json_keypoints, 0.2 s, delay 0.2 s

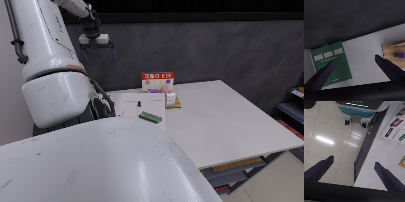R 372 22 510, 0 0 -100, 0 100 0, 128. L 125 812 257, 9 22 -97, 93 -36 0, 128. Base. Head 66 38. Camera 105 79 523, 32 72 -62, 91 -41 0
{"right": {"points": [371.6, 21.8, 629.7, 371.6, -52.4, 509.8, 371.6, 95.6, 509.6]}, "left": {"points": [114.4, 785.4, 373.3, 193.8, 785.4, 256.8, 55.8, 838.7, 256.7]}, "base": [0.0, 0.0, 0.000], "head": [1.152, 0.663]}

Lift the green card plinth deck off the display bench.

{"right": {"points": [371.8, 21.1, 629.8, 371.8, -52.8, 509.7, 371.9, 95.2, 509.8]}, "left": {"points": [116.1, 784.8, 373.2, 195.2, 784.9, 256.6, 57.1, 838.2, 256.9]}, "base": [0.0, 0.0, 0.133]}
